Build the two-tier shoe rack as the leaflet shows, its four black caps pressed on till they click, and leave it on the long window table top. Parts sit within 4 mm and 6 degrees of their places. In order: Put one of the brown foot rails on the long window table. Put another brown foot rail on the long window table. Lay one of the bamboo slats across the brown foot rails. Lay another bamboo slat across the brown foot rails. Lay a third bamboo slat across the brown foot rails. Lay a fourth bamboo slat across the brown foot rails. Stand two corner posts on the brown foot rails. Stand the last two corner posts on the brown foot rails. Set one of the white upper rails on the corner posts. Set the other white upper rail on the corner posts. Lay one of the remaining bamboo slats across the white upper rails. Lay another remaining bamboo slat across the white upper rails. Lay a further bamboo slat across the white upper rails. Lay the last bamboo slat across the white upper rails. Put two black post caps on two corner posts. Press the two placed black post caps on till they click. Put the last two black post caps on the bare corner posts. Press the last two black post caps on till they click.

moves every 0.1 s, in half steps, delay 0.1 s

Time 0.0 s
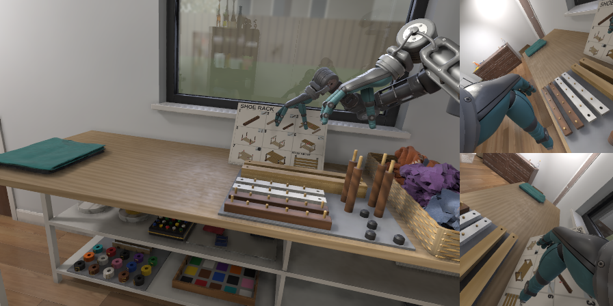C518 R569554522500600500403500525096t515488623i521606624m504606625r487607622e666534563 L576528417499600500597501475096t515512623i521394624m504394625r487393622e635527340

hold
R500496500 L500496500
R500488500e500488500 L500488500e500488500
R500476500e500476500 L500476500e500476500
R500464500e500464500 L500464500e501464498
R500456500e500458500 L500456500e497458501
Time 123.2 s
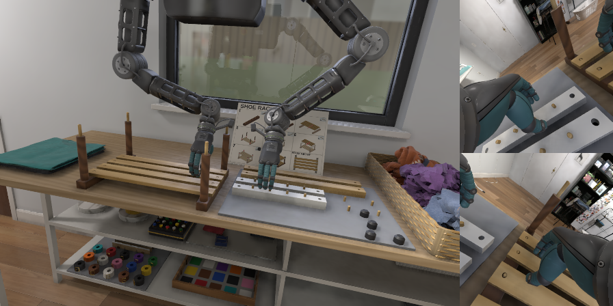C518 R486590466500600499476499403046t515516625i521577625m504577625r488578621e407507516 L537591454500600499525501597046t515484624i521423625m504422625r488422622e603478468

B500565500
B500560500
B499553500
B499543499
B500530499
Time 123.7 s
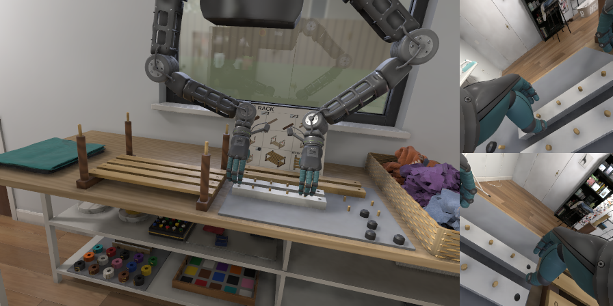C518 R517590459500600499476499403046t515516625i521577625m504577625r488578621e438507509 L568590447500600499525501597046t515484624i521423625m504422625r488422622e634478460

B500515500
hold
hold
hold
hold
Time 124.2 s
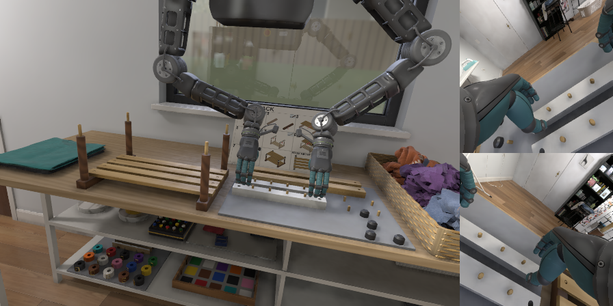C518 R522590458500600499476499403046t515516625i521577625m504577625r488578621e446507507 L572590445500600499525501597046t515484624i521423625m504422625r488422622e642478458

hold
hold
R499514497t500501500i500499500m500499500r500499500 L499514497t500499500r500501500
R498530495 L499528497500498500500t500494500i500503500m500501500
R498538495 L499536497t500499500i500499500m499500500
R500538496 L498534499t500495500i500503500m500502500
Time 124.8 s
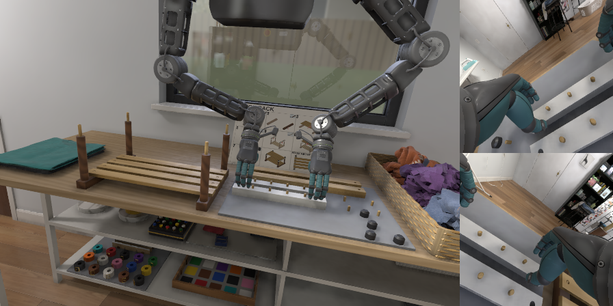C518 R522593457500600499476499403045t515517625i521576625m504577625r488577621e447508507 L573593445500600499525501597044t515483624i521424625m504422625r488423622e641479459

R501532498 L501530498t500502500i500499500m500501500
R498526499 L500522500
R500514500 L500512500i500499500
hold
R500500500
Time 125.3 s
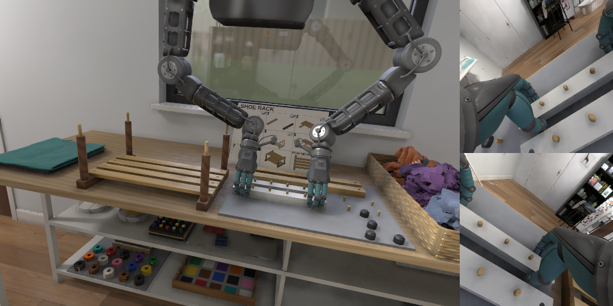C518 R522600457500600499476499403044t515517625i521576625m504576625r488577621e451508506 L573600445500600499524501597044t515482624i521424625m504424625r488423622e637483460

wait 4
R498500499
hold
hold
hold
Rt500506500i500495500m500495500r500495500 Lt500495500i500505500m500504500r500506500
hold
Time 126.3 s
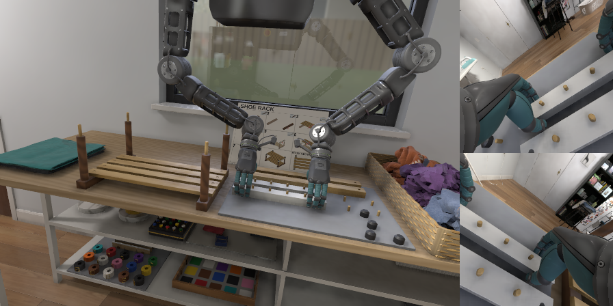C518 R522600457500600499476499403044t515517625i521576625m504576625r488577621e450508506 L573600445500600499524501597044t515483624i521424625m504424625r488423622e637483460

Rt500501500i500495500m500495500r500495500 Lt500495500i500504500m500504500r500506500
R500500500t500498500i500495500m500496500r500496500 Lt500496500i500504500m500504500r500506500
Ri500495500m500496500r500496500 Lt500496500i500504500m500504500r500506500
Ri500494500m500495500r500496500 Lt500501500i500505500m500504500r500501499
Ri500499500m500495500r500496500 L500502500i500499500m500505500
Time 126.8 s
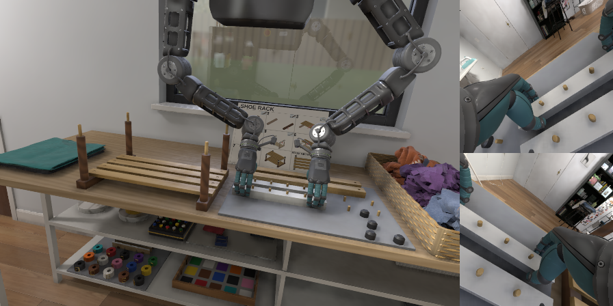C518 R522600457500600499476499403034t515518625i521567626m504568625r488568621e450508506 L573600445500600499524501597033t515479625i521431625m504431625r488431622e637483460

Rm500495500r500496500 Lt500493499i500502500m499500500r500502499
Rt500507499i500496499m499500500r500494500 Lt501484497i500506499m500501499r500501500
Rt501516497i500491498m500499499 L500500500t502476494i500511497m500503498r500502500
Rt501524495i500488497m500496498r500498499 Lt502476494i499512497m500506498r500503499
Rt502525494i499488497m500495498r500496499 Lm500507498r500504499
Rt502525494i499487496m500494498
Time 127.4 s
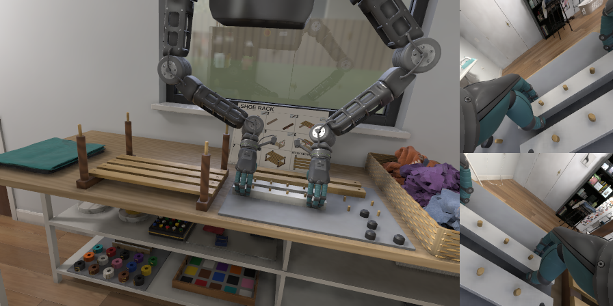C518 R522600457500600499476499403031t515519625i521565625m504566625r487565622e450508506 L573600445500600499524501597031t515477624i521432625m504431625r487431621e637483460

Rr501496499
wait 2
R497486501500502500500 L498486499
R494464506500506500500 L493464496500504500500
R488442518500514500500e472494521 L482442492500512500500
R477430533500526500500e470492534 L464428487500524500500
R470424543500534500500 L447422484502534501500
